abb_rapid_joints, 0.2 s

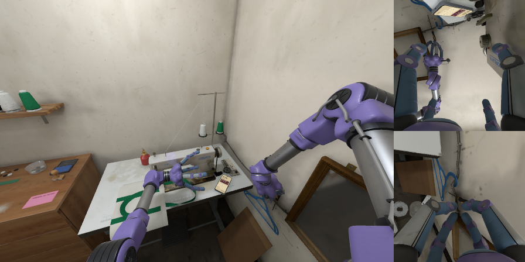R joints -56 140 109 -127 57 7, 464 -589 865, 5 -57 -82, -70 -60 37, 22, tips 0 -20 179, 21 0 179, 0 21 179, -21 0 179. L joints 41 -16 36 109 -96 -129, 660 -206 959, -5 -100 0, 83 -4 -56, 195, tips 0 110 179, 110 0 179, 0 -110 179, -110 0 179. Camera 107 -26 1556, 84 -25 -48, -28 -96 0
T_ROB_R: MoveAbsJ [-56.4,139.8,108.5,-126.8,57.0,7.1], vmax, fine, tool0;
T_ROB_R: g_MoveTo 21.6;
T_ROB_R: Set_thumb [0.0,-20.3,179.2];
T_ROB_R: Set_index [20.8,0.3,179.0];
T_ROB_R: Set_middle [0.0,20.9,178.9];
T_ROB_R: Set_ring [-20.7,0.3,179.0];
T_ROB_L: MoveAbsJ [41.4,-16.0,35.6,109.0,-95.5,-128.8], vmax, fine, tool0;
T_ROB_L: g_MoveTo 195.4;
T_ROB_L: Set_thumb [0.0,109.8,178.8];
T_ROB_L: Set_index [109.8,0.0,178.8];
T_ROB_L: Set_middle [0.0,-109.8,178.8];
T_ROB_L: Set_ring [-109.8,0.0,178.8];

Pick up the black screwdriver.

T_ROB_R: MoveAbsJ [-57.3,139.8,107.9,-127.9,59.8,4.9], vmax, fine, tool0;
T_ROB_R: g_MoveTo 21.5;
T_ROB_R: Set_index [21.1,0.4,179.2];
T_ROB_R: Set_middle [0.0,20.5,179.5];
T_ROB_R: Set_ring [-21.1,0.4,179.2];
T_ROB_L: MoveAbsJ [41.4,-16.0,35.5,109.1,-95.5,-128.8], vmax, fine, tool0;
T_ROB_L: Set_index [109.9,0.0,178.8];
T_ROB_L: Set_middle [0.0,-109.9,178.8];
T_ROB_L: Set_ring [-109.9,0.0,178.8];
